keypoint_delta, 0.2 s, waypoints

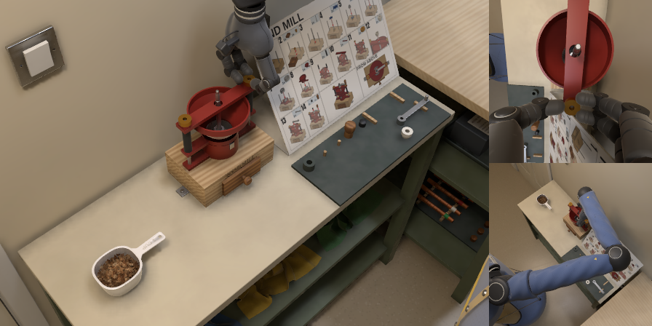R 13 880 937, 0 100 0, -67 0 74, 16, tips 0 -20 158, 15 17 160, -15 20 161. Base. Camera 1095, 0 78 63, 100 0 0

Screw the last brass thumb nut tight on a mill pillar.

R500500500491499510511499488t500507497i500495498m500490495 B500500500
